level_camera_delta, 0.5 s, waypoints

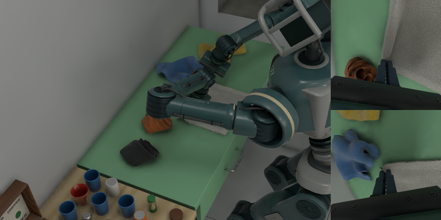R 56 1354 1611, -36 91 20, 81 41 -43, 4. L -33 1355 1429, -37 91 19, 81 41 -43, 4. Base. Camera 2174, -6 68 73, 100 8 0

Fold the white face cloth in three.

R499514500494500488496 L498513500494500488496 B500500500
